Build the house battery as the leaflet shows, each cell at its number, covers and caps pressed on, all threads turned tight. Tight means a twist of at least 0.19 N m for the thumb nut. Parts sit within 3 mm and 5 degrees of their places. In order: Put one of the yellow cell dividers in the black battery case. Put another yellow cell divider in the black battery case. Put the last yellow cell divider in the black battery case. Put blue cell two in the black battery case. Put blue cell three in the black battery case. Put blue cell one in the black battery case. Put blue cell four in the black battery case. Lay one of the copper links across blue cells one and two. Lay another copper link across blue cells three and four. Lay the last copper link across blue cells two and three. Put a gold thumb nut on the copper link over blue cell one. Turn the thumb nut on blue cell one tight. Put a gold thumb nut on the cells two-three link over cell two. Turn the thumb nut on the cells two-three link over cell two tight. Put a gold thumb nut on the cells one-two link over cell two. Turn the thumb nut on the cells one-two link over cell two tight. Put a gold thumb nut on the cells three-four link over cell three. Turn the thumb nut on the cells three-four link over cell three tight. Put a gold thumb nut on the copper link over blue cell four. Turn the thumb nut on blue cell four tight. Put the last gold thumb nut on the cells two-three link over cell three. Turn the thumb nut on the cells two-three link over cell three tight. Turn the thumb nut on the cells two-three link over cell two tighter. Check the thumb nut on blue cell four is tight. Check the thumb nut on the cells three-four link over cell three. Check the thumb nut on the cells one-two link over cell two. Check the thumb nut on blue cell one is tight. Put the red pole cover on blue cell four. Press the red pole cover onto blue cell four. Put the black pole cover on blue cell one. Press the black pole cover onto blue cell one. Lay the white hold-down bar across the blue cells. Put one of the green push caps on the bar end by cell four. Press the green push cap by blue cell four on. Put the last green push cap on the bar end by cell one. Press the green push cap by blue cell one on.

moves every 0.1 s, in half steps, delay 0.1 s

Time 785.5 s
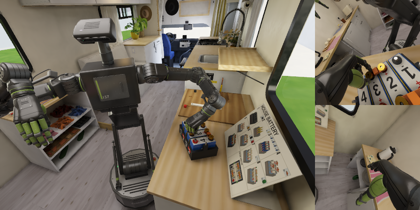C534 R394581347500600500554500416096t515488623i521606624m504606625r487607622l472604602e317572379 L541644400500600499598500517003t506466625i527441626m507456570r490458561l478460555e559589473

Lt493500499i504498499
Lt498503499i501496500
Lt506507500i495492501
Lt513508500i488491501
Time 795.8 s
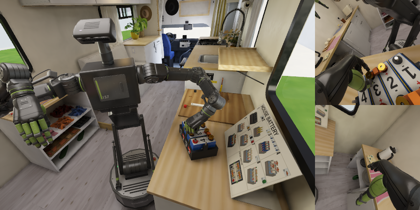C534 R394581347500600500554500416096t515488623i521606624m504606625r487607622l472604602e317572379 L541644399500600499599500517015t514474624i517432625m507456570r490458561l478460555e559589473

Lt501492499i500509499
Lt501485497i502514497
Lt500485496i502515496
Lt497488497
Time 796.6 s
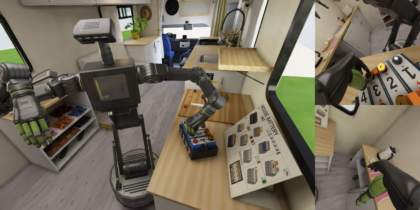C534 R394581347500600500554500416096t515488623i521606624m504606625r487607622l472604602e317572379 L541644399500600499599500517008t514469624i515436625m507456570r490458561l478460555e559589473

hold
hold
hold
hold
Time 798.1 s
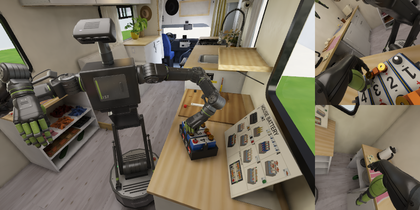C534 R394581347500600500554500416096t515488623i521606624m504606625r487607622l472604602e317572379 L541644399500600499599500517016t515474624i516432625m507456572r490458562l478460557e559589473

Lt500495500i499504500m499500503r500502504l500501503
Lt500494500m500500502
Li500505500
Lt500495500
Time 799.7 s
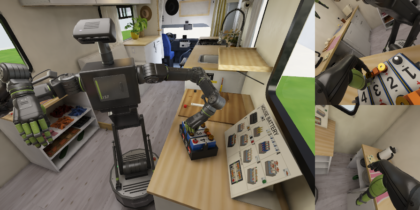C534 R394581347500600500554500416096t515488623i521606624m504606625r487607622l472604602e317572379 L541644399500600499599500517008t515469624i515436626m507456566r490460558l479460553e559589473

hold
Lm500499498r499499499l500499499
hold
hold
Lr500498499l500499499
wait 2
Lt500492498i501507498m500500501r500501501l500501501
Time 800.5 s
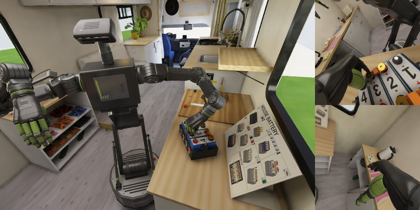C534 R394581347500600500554500416096t515488623i521606624m504606625r487607622l472604602e317572379 L541644399500600499599500517009t515469624i515436626m507455563r490457556l478459551e559589473

Lt500504500i500496500m500500502r500502503l500501502
Lt500505500i500495500m500500503l501501503
Lm500500503r500501503
Ll501500502
Lm500500502r500500502
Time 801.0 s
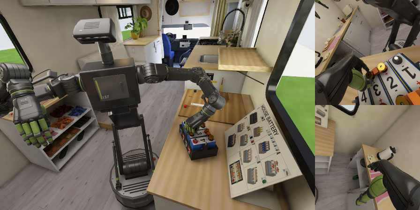C534 R394581347500600500554500416096t515488623i521606624m504606625r487607622l472604602e317572379 L541644399500600499599500517016t515474624i515431626m507455567r490459560l479459554e559589473

Lt500499500i500502500l500500501
Lt501493499i501507499m500500502l500500501
Lt501485497i502515497r500500501
Lt501481496i502518496
Lt497484496i502517496l501500501
Lt497484496i503517495r500500501
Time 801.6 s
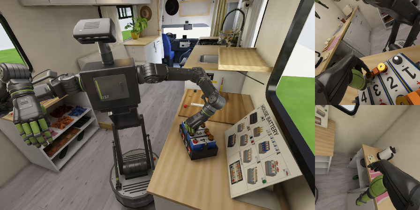C534 R394581347500600500554500416096t515488623i521606624m504606625r487607622l472604602e317572379 L541644399500600499599500517008t516469624i516436625m507455568r490459561l478460555e559589473

Lt497483495m500500501
Lt498482495i504518494
Lt499481495i504518494
Lt500481495
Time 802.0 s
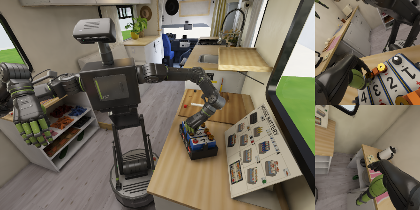C534 R394581347500600500554500416096t515488623i521606624m504606625r487607622l472604602e317572379 L541644400500600499599500517007t511468624i518437626m507455569r490459562l479460556e559589473

Lt502480496i502518494
Li500518494
Lt504480496
Lt497498500i502501500
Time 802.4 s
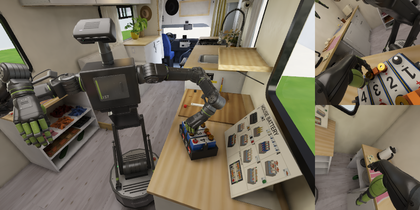C534 R394581347500600500554500416096t515488623i521606624m504606625r487607622l472604602e317572379 L541644399500600499598500517002t504465625i526441625m507455569r490459562l479460556e559589473

Lt495501500i504498500
hold
Lt500504500i500495500
Lt507507500i494492501
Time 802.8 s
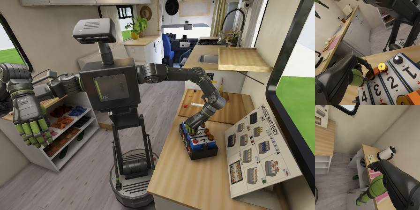C534 R394581347500600500554500416096t515488623i521606624m504606625r487607622l472604602e316572379 L541644399500600499598500517002t500465625i529441625m507455569r490459562l479460556e559589473

Lt513507500i489491501
L499498503t513506500i488495500
Lt508499499i492502499
Lt504490497i497511497
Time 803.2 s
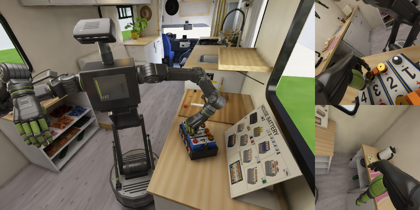C534 R394581347500600500554500416096t515488623i521606624m504606625r487607622l472604602e317572379 L541644399500600499599500517014t513473625i517432626m507455569r490459562l479460556e559589473

Lt502482496i501517496
Lt498483496i502518496
hold
Lt498484495i504517494
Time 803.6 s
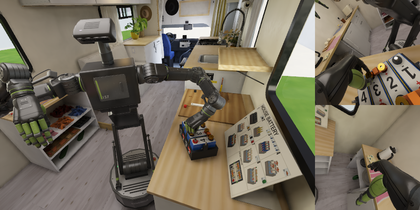C534 R394581347500600500554500416096t515488623i521606624m504606625r487607622l472604602e317572379 L541644399500600499599500517008t513469624i515436626m507455569r490459562l479460556e559589473

Lt498483495i504518494
Lt499482495i505518494
Lt499481495
Lt500480495i503518494
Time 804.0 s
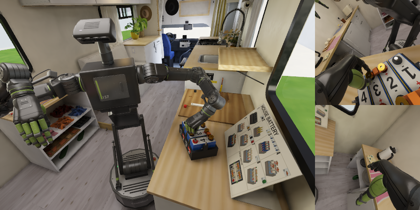C534 R394581347500600500554500416096t515488623i521606624m504606625r487607622l472604602e317572379 L541644399500600499598500517007t511468624i520437626m507455569r490459562l479460556e559589473

Lt501480496i501518494
Lt502480496i499518494
Lt494496500i502503500
Lt493498499i503501500
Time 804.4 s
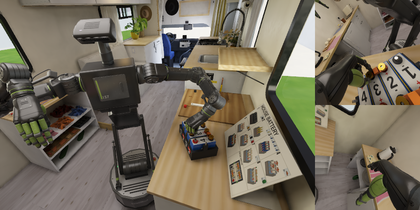C534 R394581347500600500554500416096t515488623i521606624m504606625r487607622l472604602e317572379 L541644399500600499598500518004t506466626i527440626m507455569r490459562l479460556e559589473

Lt492500499i504499500
Lt497502499i501497499
Lt504506500i496494500
Lt511507500i490492500
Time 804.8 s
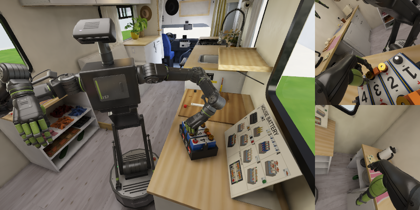C534 R394581347500600500554500416096t515488623i521606624m504606625r487607622l472604602e316572379 L541644399500600499598500517004t499466624i529439625m507455569r490459562l479460556e559589473

Lt514506500i488494500
Lt511502499i491499499
Lt506493498i496508498
Lt503485497i500515497
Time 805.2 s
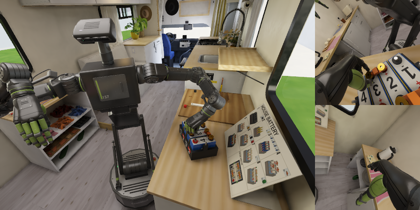C534 R394581347500600500554500416096t515488623i521606624m504606625r487607622l472604602e317572379 L541644399500600499599500517013t514472624i516433625m507455569r490459562l479460556e559589473

Lt502482496i502518496
Lt498484496i503518496
Lt497484495i503518495
Lt497483495i503518494
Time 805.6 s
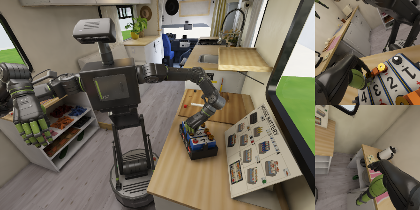C534 R394581347500600500554500416096t515488623i521606624m504606625r487607622l472604602e317572379 L541644399500600499599500517009t514469624i517436626m507455569r490459562l479460556e559589473

Lt497482495i503518494
Lt497481495i503519494
Lt498480495i503518494
Li502518494
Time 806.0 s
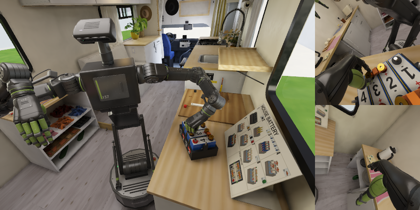C534 R394581347500600500554500416096t515488623i521606624m504606625r487607622l472604602e317572379 L541644400500600499598500517006t513468625i522438626m507455569r490459562l479460556e559589473

Lt498480496
Lt498480496i498517495
Lt488497499i503501500
Lt486498498i505499500
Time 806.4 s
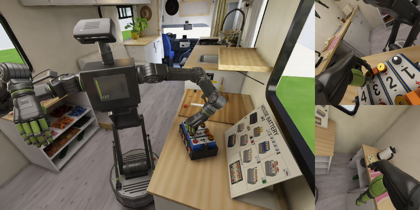C534 R394581347500600500554500416096t515488623i521606624m504606625r487607622l472604602e317572379 L542644400500600499598500518005t513467627i526440626m507455569r490459562l479460556e559589473

Lt487499497i504498499
Lt499503499i499495500
Lt508507500i493493500
Lt513507500i488493500
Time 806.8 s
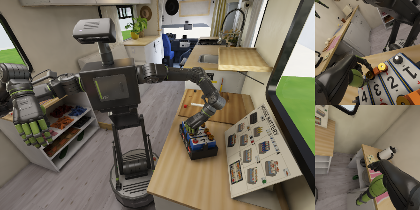C534 R394581347500600500554500416096t515488623i521606624m504606625r487607622l472604602e316572379 L541644399500600499599500517009t503469624i527436626m507455569r490459562l479460556e559589473

Lt512504500i488497500
Lt508497499i493503499
Lt504488498i499512498
Lt502482496i502518496
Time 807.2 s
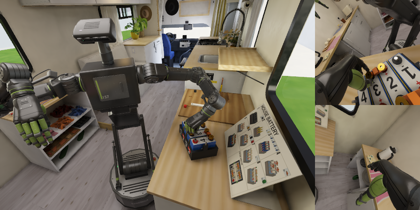C534 R394581347500600500554500416096t515488623i521606624m504606625r487607622l472604602e317572379 L541644399500600499599500517011t515471624i515434625m507455569r490459562l479460556e559589473

Lt498483495i503518495
hold
Lt497483495i503518494
Li503518494
Lt498482495i504519494
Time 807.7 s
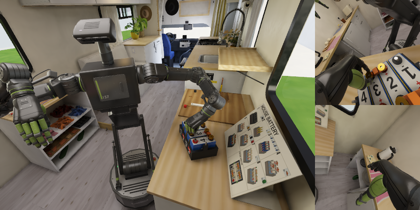C534 R394581347500600500554500416096t515488623i521606624m504606625r487607622l472604602e317572379 L541644399500600499598500517008t514469624i517435626m507455569r490459562l479460556e559589473

Lt497481495
Lt498480495i502518494
Lt498480496i500518495
Lt498480496
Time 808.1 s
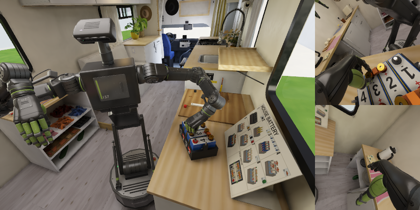C534 R394581347500600500554500416096t515488623i521606624m504606625r487607622l472604602e317572379 L542644400500600499598500517005t512467625i523439626m507455569r490459562l479460556e559589473

Lt490496499i504502500
Lt488498498i505500499
L497500499t487498498i505499499
Lt496501499i501496500
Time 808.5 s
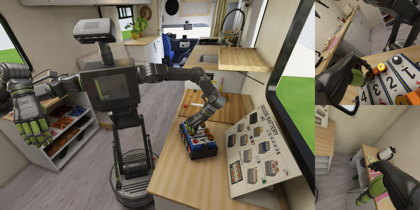C534 R394581347500600500554500416096t515488623i521606624m504606625r487607622l472604602e317572379 L541644399500600499598500518005t505467626i528440626m507455569r490459562l479460556e559589473

L498496505t505506500i495493500
L498496505t512507500i489492500
Lt513506500i487495500
Lt509500499i491501500
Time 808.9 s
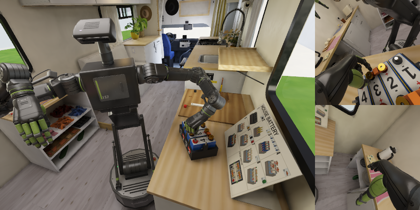C534 R394581347500600500554500416096t515488623i521606624m504606625r487607622l472604602e316572379 L541644399500600499599500517012t508471625i522433626m507455569r490459562l479460556e559589473

Lt505491498i497509498
Lt503483496i501517496
Lt502482496i502518496
Lt498484495i503518495
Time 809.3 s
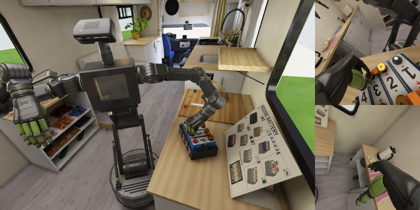C534 R394581347500600500554500416096t515488623i521606624m504606625r487607622l472604602e317572379 L541644399500600499599500517009t515469624i515435625m507455569r490459562l479460556e559589473

Lt497484495
Lt497483495i504518494
Lt498482495
Lt498481495i504519494
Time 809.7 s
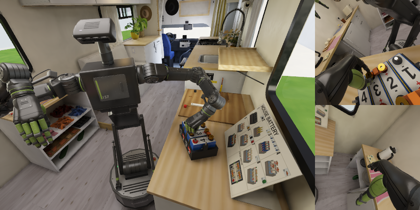C534 R394581347500600500554500416096t515488623i521606624m504606625r487607622l472604602e317572379 L541644399500600499598500517008t514469624i518436626m507455569r490459562l479460556e559589473

Lt497480495
Lt498480496i502518494
Lt498480496i499517494
Li498517494
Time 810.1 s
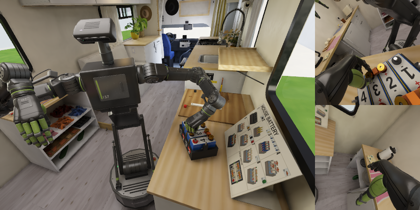C534 R394581347500600500554500416096t515488623i521606624m504606625r487607622l472604602e317572379 L541644400500600499598500517005t512467625i524439626m507455569r490459562l479460556e559589473

Lt489497498i504501500
Lt486499498i505499500
Lt488499498i504497500
L499498503t500503499i498494500
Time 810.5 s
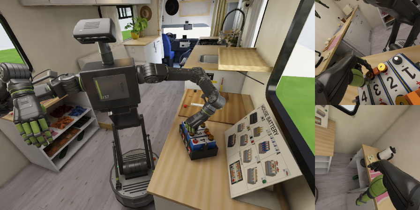C534 R394581347500600500554500416096t515488623i521606624m504606625r487607622l472604602e316572379 L541643399500600499598500518004t504467625i528441626m507455569r490459562l479460556e559589473

Lt509506500i492492500
Lt513507500i487493500
Lt511503500i489498500
Lt507495499i494505499
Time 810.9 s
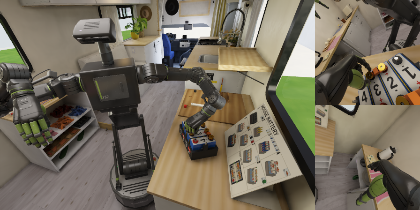C534 R394581347500600500554500416096t515488623i521606624m504606625r487607622l472604602e317572379 L541644399500600499599500517013t511472625i519432626m507455569r490459562l479460556e559589473

Lt504486497i500514497
Lt502482495i502518495
Lt498484495i503518495
Lt497484495
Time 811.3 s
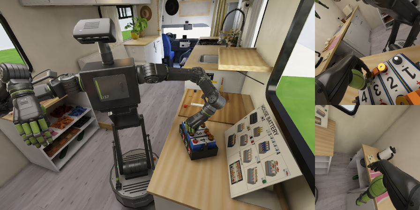C534 R394581347500600500554500416096t515488623i521606624m504606625r487607622l472604602e317572379 L541644399500600499599500517008t515469624i516435625m507455569r490459562l479460556e559589473

Lt497483495
Li504518494
Lt497481495i504519494
Li504519494
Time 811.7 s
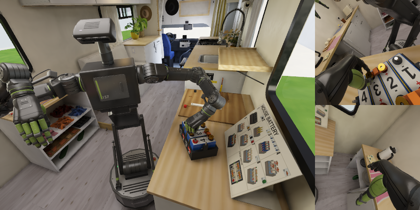C534 R394581347500600500554500416096t515488623i521606624m504606625r487607622l472604602e317572379 L541644400500600499598500517007t513468624i520436626m507455569r490459562l479460556e559589473

Lt498480496i502519495
L497498499
Lt499480496i498517495
Lt499486497i497512496
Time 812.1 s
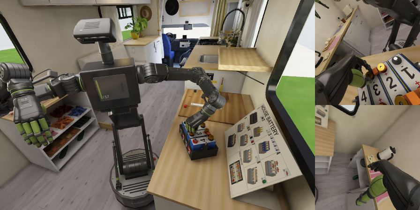C534 R394581347500600500554500416096t515488623i521606624m504606625r487607622l472604602e317572379 L542643400500600499598500518004t512467626i526440626m507455569r490459562l479460556e559589473

Lt493492498i501506498
Lt487498498i505499499
Lt487499498i504498499
Lt495501498i499495500
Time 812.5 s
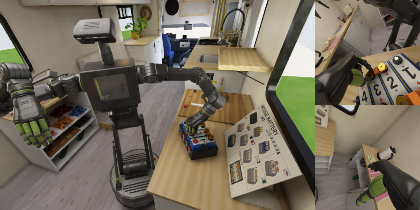C534 R394581347500600500554500416096t515488623i521606624m504606625r487607622l472604602e316572379 L541643399500600499598500518003t502466625i529440625m507455569r490459562l479460556e559589473

Lt507506499i493492500
Lt513507500i488492501
Lt501500500i499500500
Lt498499500i501501500m500500501r500500501l500500501
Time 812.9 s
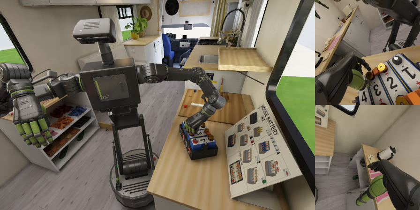C534 R394581347500600500554500416096t515488623i521606624m504606625r487607622l472604602e316572379 L541644399500600499599500517013t510472625i520432626m507455569r490459562l479460556e559589473

Lt503502500i497500500m500501504r500500502l500500502
Lt508504500i493498500m499501505
Lr500500502l500500502
L498498501500492500500t504505500i497496500m500500502r500500502l500501501
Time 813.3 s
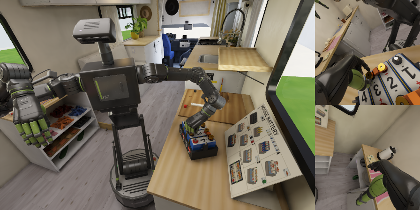C534 R394581347500600500554500416096t515488623i521606624m504606625r487607622l472604602e317572379 L541644399500600499599500517014t514474625i517432626m506456574r490459564l479460558e559589473

L498500501500478500500
L498502501500466500500i498498500r500501501l500501501
L498502501502462499500t500501500
L498500501502460499500
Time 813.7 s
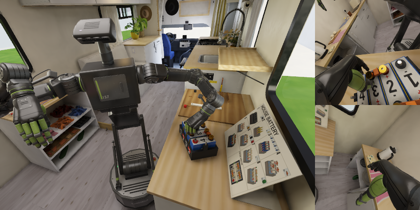C534 R394581347500600500554500416096t515488623i521606624m504606625r487607622l472604602e317572379 L541644399500600500594500535020t515477625i515429626m506456575r490460566l478461559e557593477

L497500499500462500500
L497500499500470500500
L498500501499486498500e494502513
L500498500499496498500
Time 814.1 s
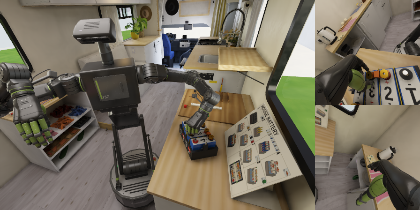C534 R394581347500600500554500416096t515488623i521606624m504606625r487607622l472604602e317572379 L541645399501600500582499557020t515478625i515429626m506456575r490460566l478461560e553598483

L500498500
hold
Lt500494500i500507500
hold
Lt500494500i501508500
